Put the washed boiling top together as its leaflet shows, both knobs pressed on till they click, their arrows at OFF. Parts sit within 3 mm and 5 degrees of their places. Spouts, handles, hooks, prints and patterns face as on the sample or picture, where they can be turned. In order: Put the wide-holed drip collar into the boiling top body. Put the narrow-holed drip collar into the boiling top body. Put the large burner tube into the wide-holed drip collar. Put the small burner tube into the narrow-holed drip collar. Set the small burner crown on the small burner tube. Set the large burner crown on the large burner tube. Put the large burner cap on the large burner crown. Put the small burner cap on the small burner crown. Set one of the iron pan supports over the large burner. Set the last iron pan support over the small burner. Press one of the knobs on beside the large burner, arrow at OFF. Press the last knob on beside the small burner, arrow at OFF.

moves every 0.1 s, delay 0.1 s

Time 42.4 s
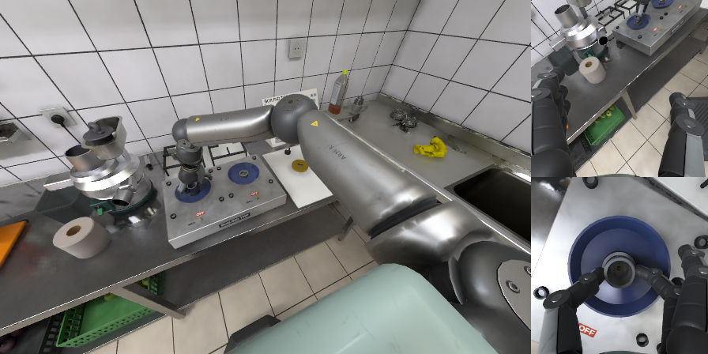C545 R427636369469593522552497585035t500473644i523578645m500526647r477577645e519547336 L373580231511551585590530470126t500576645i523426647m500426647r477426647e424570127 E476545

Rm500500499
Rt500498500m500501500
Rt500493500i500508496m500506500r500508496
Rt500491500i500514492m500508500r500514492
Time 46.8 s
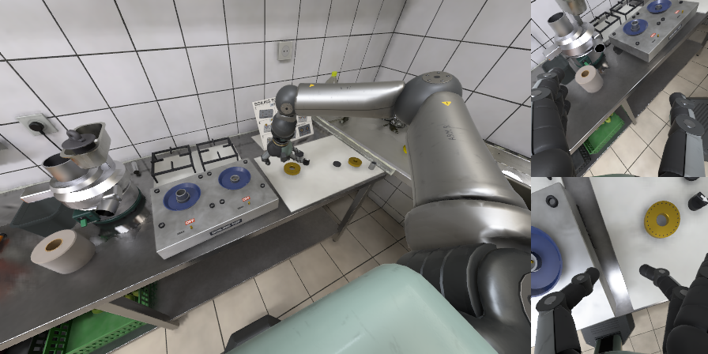C545 R513620395495592538597496522051t500465644i523601630m500533646r477601631e580538341 L373580232512550586590530470126t500576645i523426647m500426647r477426647e425570126 E476545

B537459461
B534461463
B527468469
B518479479
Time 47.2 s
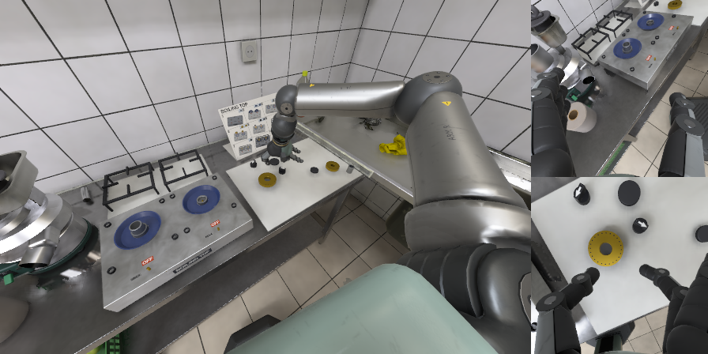C545 R512622393495593537597497522051t500465644i523601630m500533646r477601631e579537337 L373580230511551585590530469126t500576645i523426647m500426647r477426647e423569122 E476545

B508491490
hold
hold
hold
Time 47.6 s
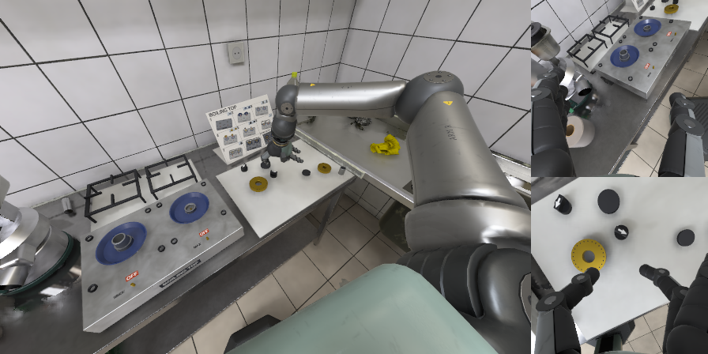C545 R512621393494593537597497522051t500465644i523601630m500533646r477601631e582537339 L372580230511551585590531470126t500576645i523426647m500426647r477426647e424569127 E476545

hold
hold
hold
hold
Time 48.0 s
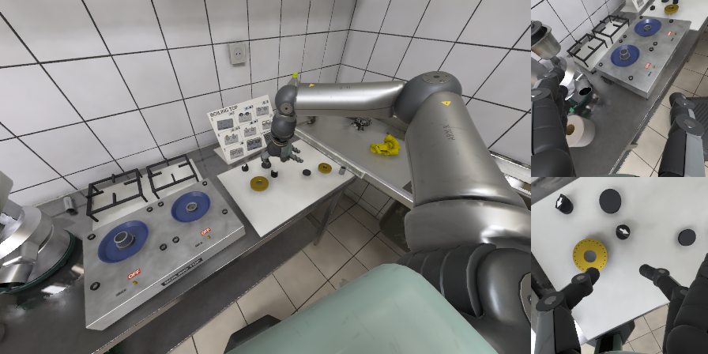C545 R512622394495593537597497522051t500465644i523601630m500533646r477601631e581537339 L373580231511551585590530470126t500576645i523426647m500426647r477426647e423569127 E476545

hold
hold
R508501501500502500500t500501500m500499500r500502498
R516503504500504500500t500504500m500496500
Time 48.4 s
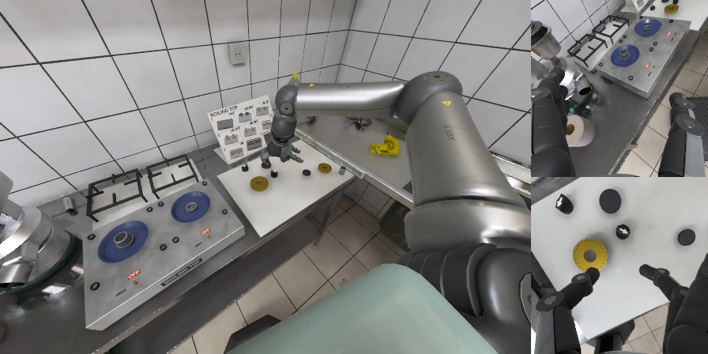C545 R513621394495593537598496521050t500465644i523601630m500533646r477601631e583538340 L373580231511551585590530470126t500576645i523426647m500426647r477426647e424569127 E476545

R526505506500506500500t500506499i500500499m500490498r500501499
R535506508500509500500t500500501i500501499m500499500r500502498
R543508510500511500500t500501500m500498500
R547509512500512500500t500500501m500503501r500504496
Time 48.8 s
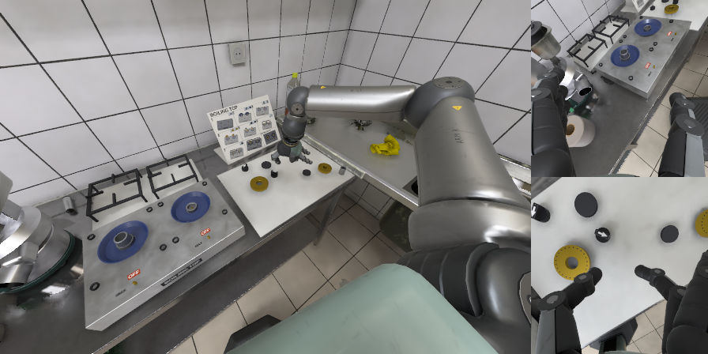C545 R527624398500593537600497509043t500467645i523600632m500528646r477600632e590540337 L373580231511551585590530470126t500576645i523426647m500426647r477426647e423569127 E476545

R550510513501513500500i500504497
R549510512501513500500
R548509512500513500500i500502498e517504491
R549509513500513500500
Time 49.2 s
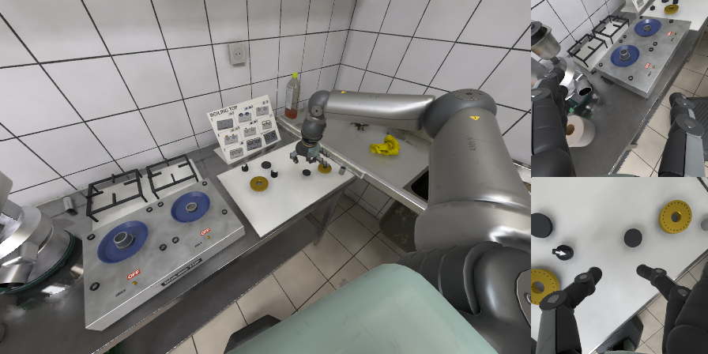C545 R549629404507593537599497489044t500468645i523603629m500530646r477600632e599544334 L373580231511551585590530470126t500576645i523426647m500426647r477426647e423569127 E476545

R548508512501513500500
R548509512501513499500
R549509512500513499500
R549509512500513500500
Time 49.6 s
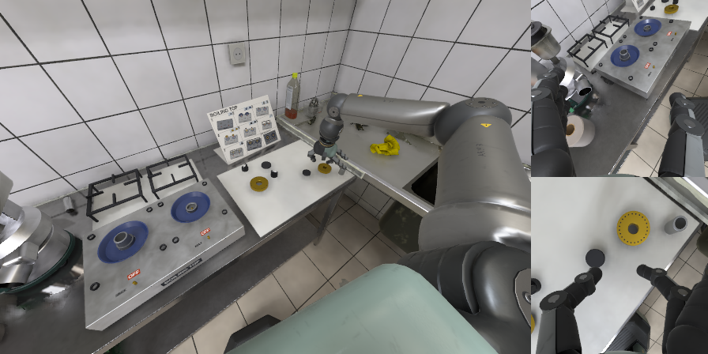C545 R567633410514593535596496472044t500468645i523603629m500530646r477600632e603546331 L373580231511551585590531470126t500576645i523426647m500426647r477426647e423569127 E476545

R549509513501513500500
R548509512501512500500
R542507510500511500500
R536506509500510499500e495500503
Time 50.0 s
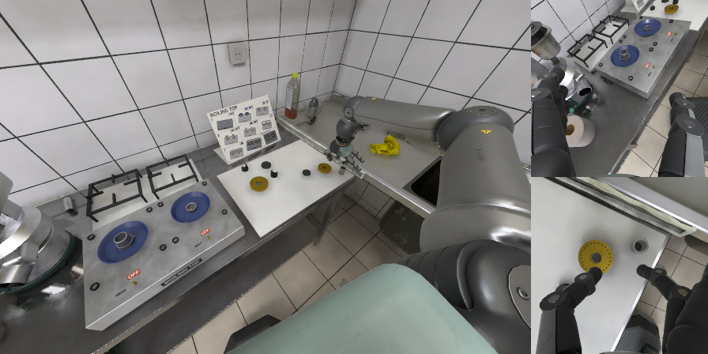C545 R589637416520593532589497454044t500468645i523603629m500530646r477600632e606549330 L373580231511551585590531470126t500576645i523426647m500426647r477426647e423569127 E476545

R525504507501507499500e496501503
R516502504501504500500e499503501
R509501500500502500500
hold
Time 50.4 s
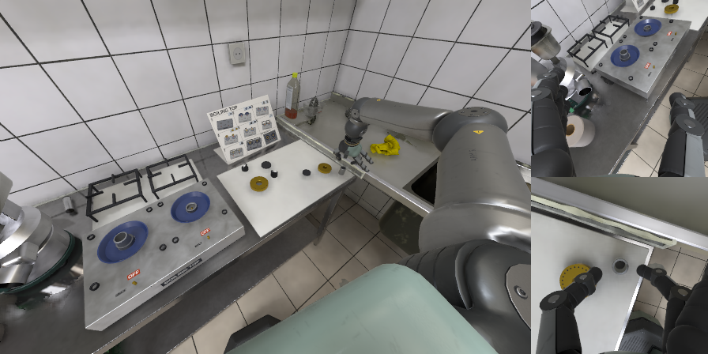C545 R599639419523593530584497446044t500468645i523603629m500530646r477600632e604550331 L373580231511551585590531470126t500576645i523426647m500426647r477426647e423569127 E476545

hold
hold
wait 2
R500505499
R500511499
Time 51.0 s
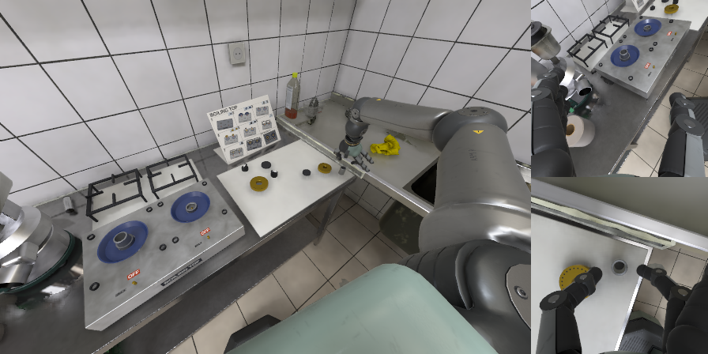C545 R599639419523592530584497446044t500468645i523603629m500530646r477600632e604550331 L373580231511551585590531470126t500576645i523426647m500426647r477426647e423569127 E476545

R499517499
R499521499
R500519499
R500516499
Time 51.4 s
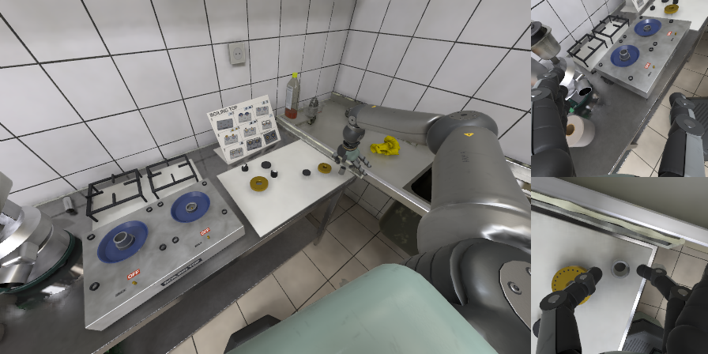C545 R598646419523593530584497446044t500468645i523603629m500530646r477600632e603553332 L373580231511551585590531470126t500576645i523426647m500426647r477426647e423569127 E476545

R500512499
R500508499
R500504499
hold
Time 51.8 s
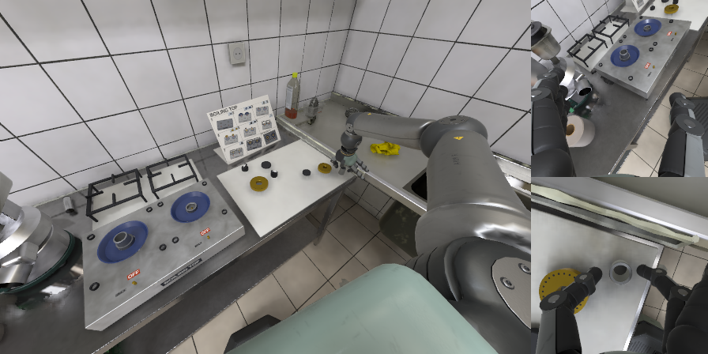C545 R598653419523593530584497446044t500468645i523603629m500530646r477600632e602556333 L373580231511551585590531470126t500576645i523426647m500426647r477426647e423569127 E476545

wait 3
Rt500504500m500497500r500503498
R501499498t500506500m500495500
hold
Rt500506500m500495500
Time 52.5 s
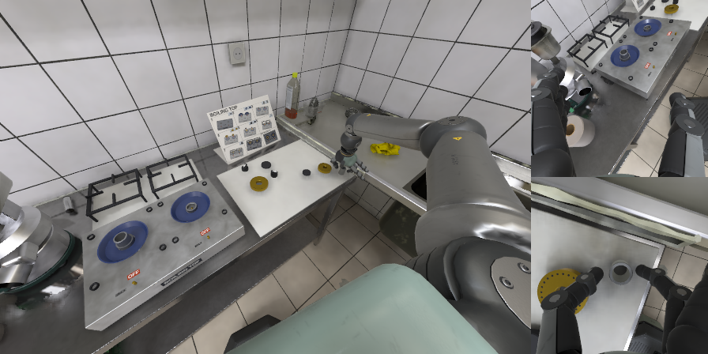C545 R599653419523592530584497446037t500472645i523603629m500527646r477602630e602556332 L373580231511551585590531470126t500576645i523426647m500426647r477426647e423569127 E476545

Rt500506500m500495500
Rt500506500m500495500
Rt500506500m500495500
Rt500501500m500499500
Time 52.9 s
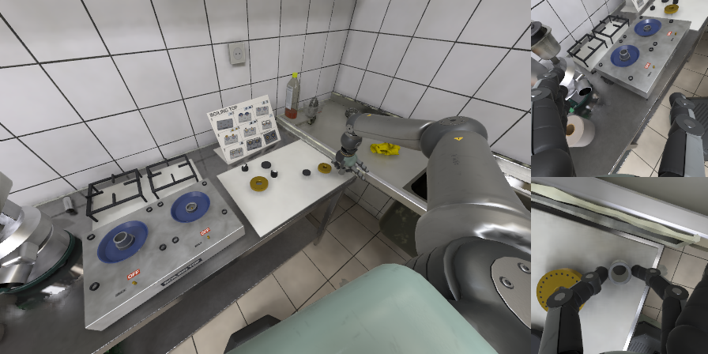C545 R599653419523592530584497446027t500477645i523603629m500522646r477602629e602556332 L373580231511551585590531470126t500576645i523426647m500426647r477426647e423569127 E476545

Rt500512495i500497502m500482493r500498502
Rt500523489i500494505m500465482r500494505
Rt500532482i500494505m500455471
Rt500530483i500494505m500456472r500494505
R500495499t500530484i500494505m500455472r500494505
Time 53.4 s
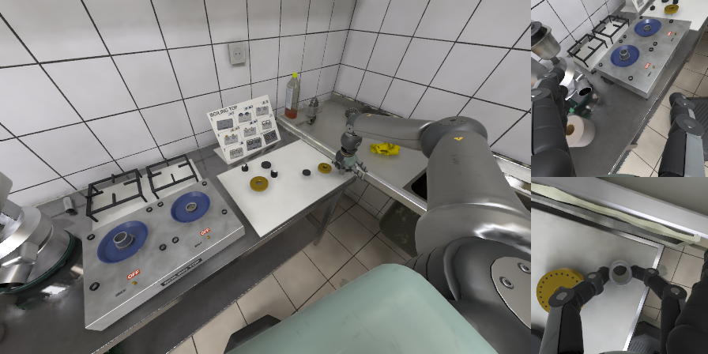C545 R599653419523593530584497446021t500481644i523597634m500520646r477597634e602556332 L373580231511551585590531470126t500576645i523426647m500426647r477426647e423569127 E476545

R500487499t500529485i500493505r500493505
R495480497500499500500i500493504r500493505
R486476494500497500500i500493504
R475476489500493500500i500493504r500495503
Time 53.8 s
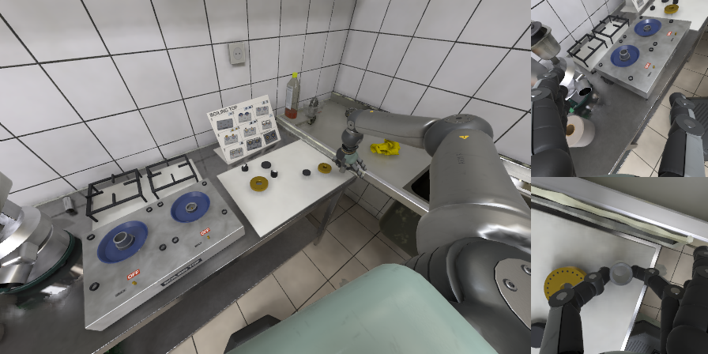C545 R598648418523593530585497447021t500481644i523590639m500520646r477591639e603554331 L373580231511551585590531470126t500576645i523426647m500426647r477426647e423569127 E476545

R463479484500490500500i500493504r500497502
R455485480500488500500i500493504r500497502e504489496
R451490479500486500500
R451493479500486500500
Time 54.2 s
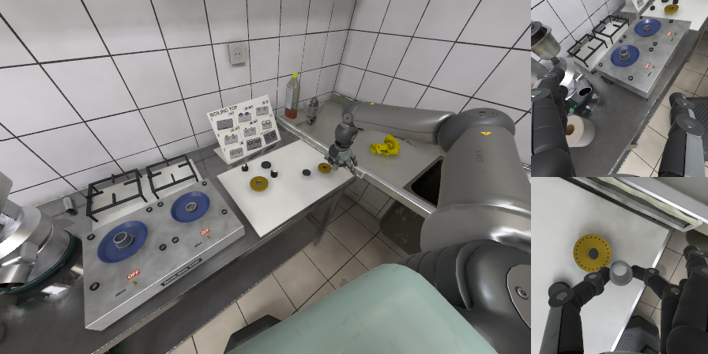C545 R580639411518592534592497461021t500481644i523581644m500520646r477586642e607548329 L373579231511551585590531470126t500576645i523426647m500426647r477426647e423569127 E476545

R451494479500486500500i500498501r500501499
R451494480500486500500
R451495479499486500500r500500499
R451494479499486500500r500498501
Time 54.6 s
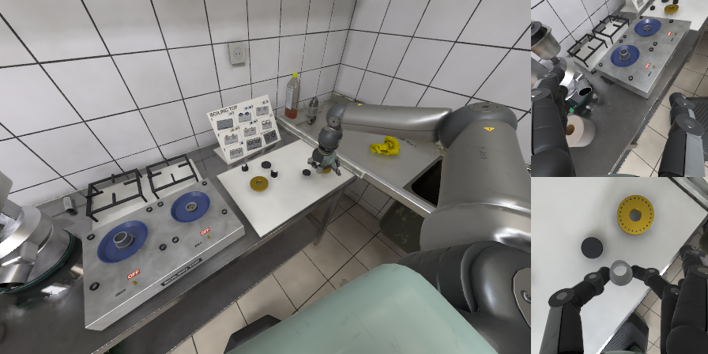C545 R558637402510592538598496482021t500481644i523579645m500520646r477586642e604547331 L373579231511551585590531470126t500576645i523426647m500426647r477426647e423569127 E476545

R450494479500486501500m500455471r500496502e485493509
R451494479500486501500i500499500r500495503
R451494479500486500500
R450495479500485500500
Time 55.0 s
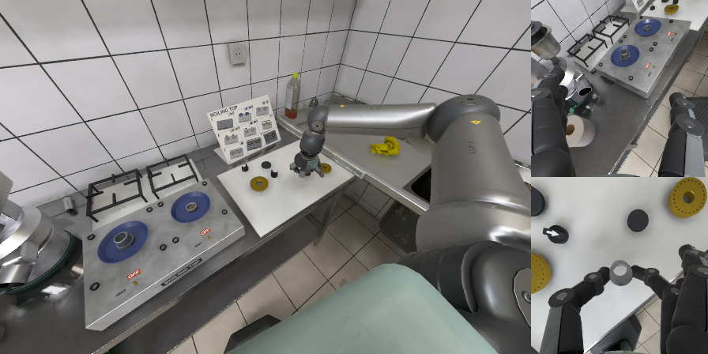C545 R539635394503592539600496501021t500481644i523578645m500520646r477583643e599545334 L373580231511551585590530470126t500576645i523426647m500426647r477426647e423569127 E476545

R452494480500486501500
R452494480499486501500e473494511
R452494480499486500500e470492511
R451494479500486500500e469493510
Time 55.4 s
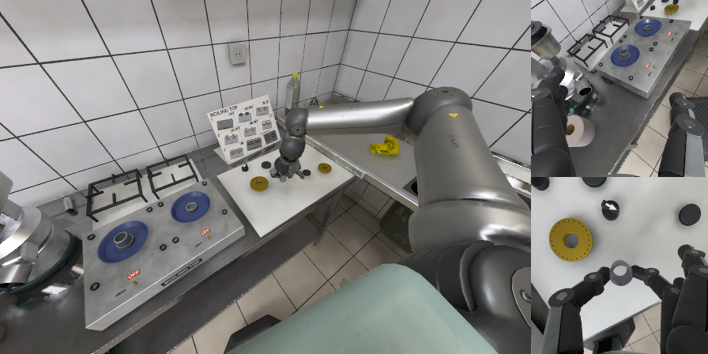C545 R517633384495592538597496522021t500481644i523578645m500520646r477580645e588543339 L373580231511551585590531470126t500576645i523426647m500426647r477426647e423569127 E476545

R451494480500486501500e468495509
R450494479500486501500
R451494479500486501500
R452495480500486500500
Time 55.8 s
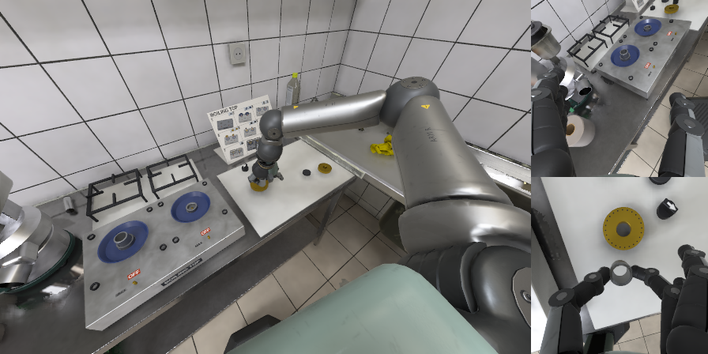C545 R492630374486592536589496545021t500481644i523578645m500520646r477580645e570540343 L373580231511551585590530470126t500576645i523426647m500426647r477426647e423569127 E476545

R452494480500486500500
R451494480500485501500
R453494480500486501500e464495500
R452494481500486501500
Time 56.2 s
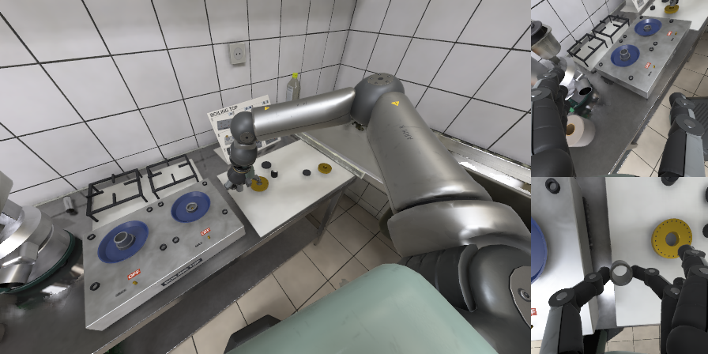C545 R470628364478592532577497564021t500481644i523578645m500520646r477580645e554539344 L373580231511551585590530470126t500576645i523426647m500426647r477426647e424569127 E476545

R451493480500486500500
R452494480500486500500
R453495481500486501500
R455497481500487501500
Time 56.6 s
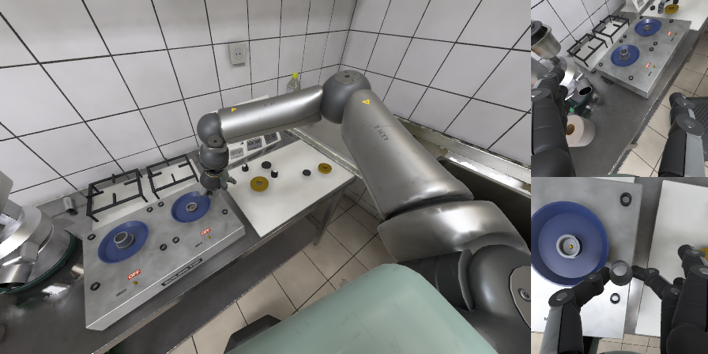C545 R451626356473592527564496577021t500481644i523578645m500520646r477580645e541538342 L373580231511551585590530470126t500576645i523426647m500426647r477426647e424569127 E476545

R460500483500488501500
R470505487500491500500
R483509492500495500500
R494508497500498501500
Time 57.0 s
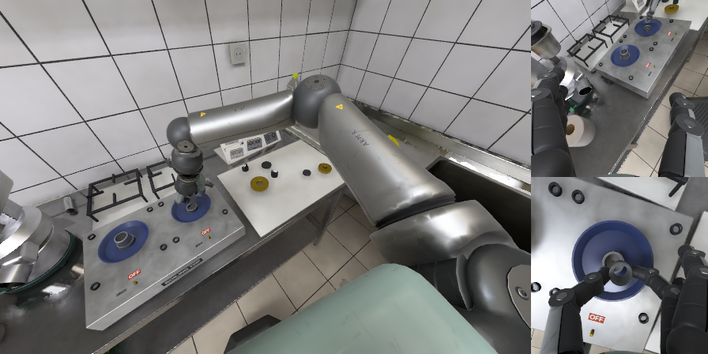C545 R433627349469592522549496587021t500481644i523578645m500520646r477580645e527539339 L373580231511551585590530470126t500576645i523426647m500426647r477426647e424569127 E476545

R500503499
hold
hold
hold
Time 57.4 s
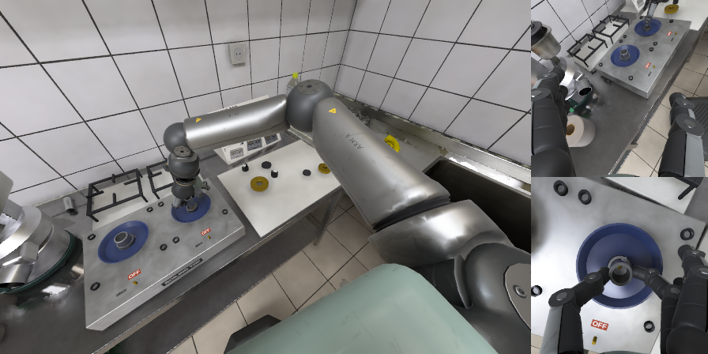C545 R431629348468592521548497588021t500481644i523578645m500520646r477580645e525541339 L373580231511551585590531470126t500576645i523426647m500426647r477426647e424570127 E476545

R501504499
R501508498
R501508499
R501506499
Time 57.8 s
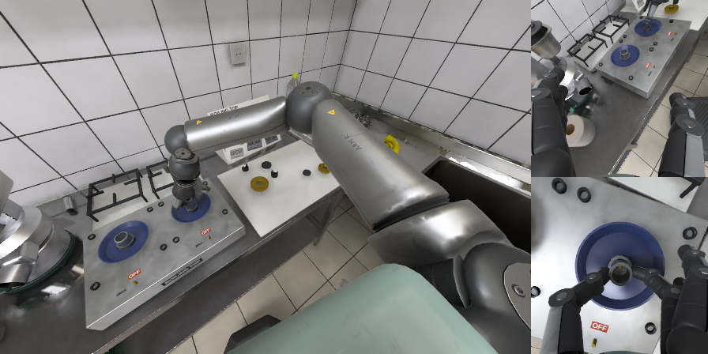C545 R431632348468592521548497588021t500481644i523578645m500520646r477580645e525542339 L373580231511551585590530470126t500576645i523426647m500426647r477426647e424569127 E476545

R501506499
R502507500
R502507499
R501507499
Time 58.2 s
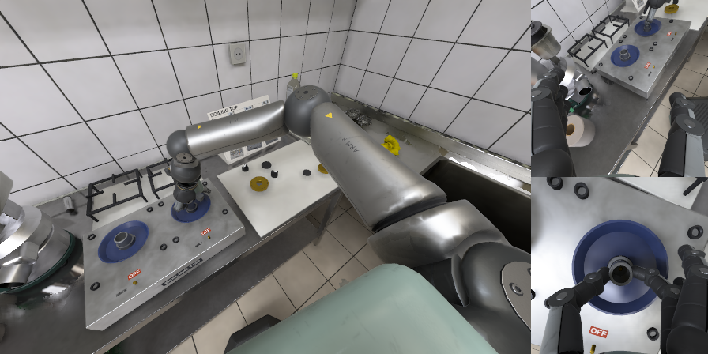C545 R431635348468592521548497588021t500481644i523578645m500520646r477580645e525544339 L373580231511551585590530470126t500576645i523426647m500426647r477426647e424569127 E476545

hold
hold
hold
R501499499500500499500t500522490m500463480
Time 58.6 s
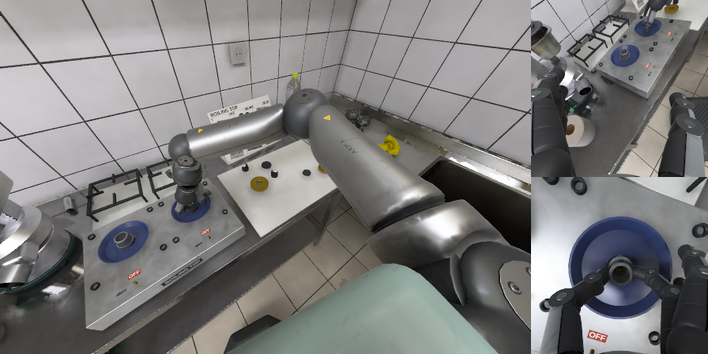C545 R431636348468592521548497588021t500481644i523578645m500520646r477580645e524545339 L373580231511551585590530470126t500576645i523426647m500426647r477426647e424569127 E476545

Rt500508498m500486496
Rt500499500m500500501
Rm500501500
Rt500500499
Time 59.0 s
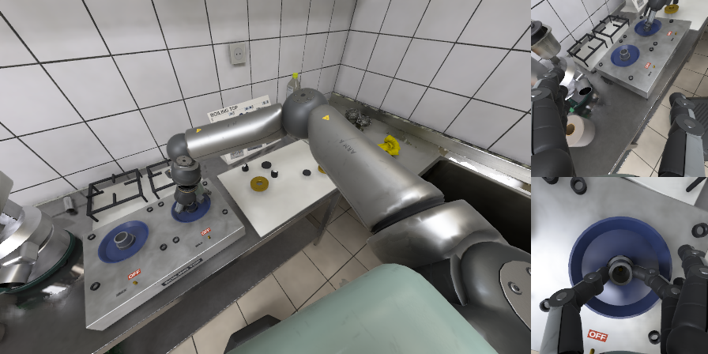C545 R431636348469593521548496588025t500480644i523578645m500522647r477580645e524545339 L373580231511551585590530470126t500576645i523426647m500426647r477426647e424569127 E476545

Rt500500499m500500499
Rt500498500m500501500
R501499500t500492500i500508496m500506500r500507496
Rt500490501i500514492m500507500r500512493
Rt500493501i500514492m500505500r500516489
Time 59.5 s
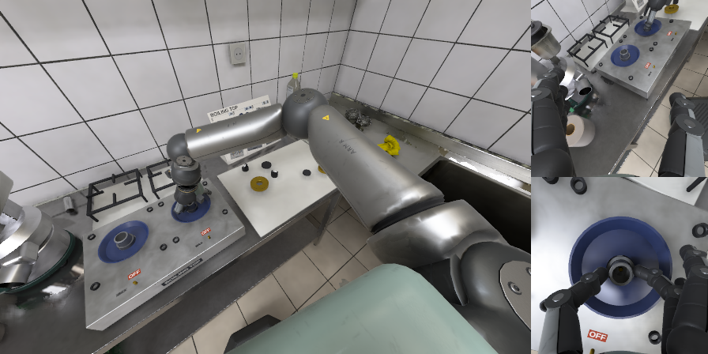C545 R431636348469593521548496588033t500475644i523582643m500526646r477584643e524545339 L373580231511551585590530470126t500576645i523426647m500426647r477426647e424569127 E476545

Ri500513491m500501500r500514490
R501493500t500496500i500510493m500502500r500510492
R502485500t500493500i500508494m500506500r500506495
R505478501t500490500i500506496m500509500r500504497
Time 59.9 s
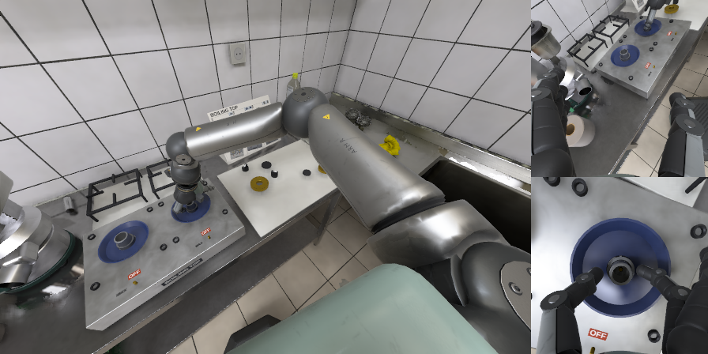C545 R431633348469593521548496588045t500468645i523598632m500531646r477600631e524543338 L373580231511551585590530470126t500576645i523426647m500426647r477426647e424569127 E476545

R509476503500502500500t500488500i500504497m500511500
R519480508499504500500t500488500m500511500
R531486514499507500500t500488500m500512500
R541493520500509500500t500490500m500509500
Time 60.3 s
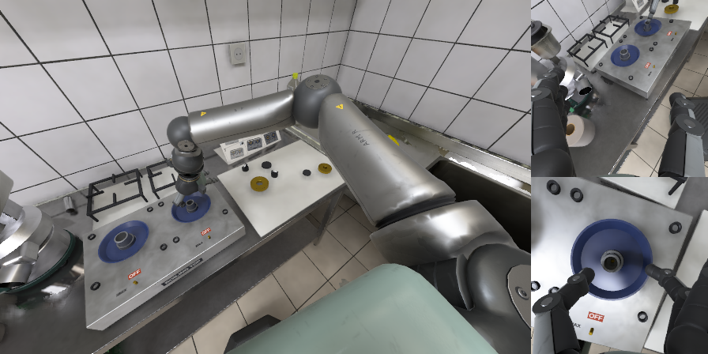C545 R437625351469593522552497586068t500457645i523602629m500542646r477603629e529539340 L373580231511551585590530470126t500576645i523426647m500426647r477426647e424570127 E476545

R548499523500511500500
R550503524500511500500
R550505523500511500500e537499504
R550506523500511500500
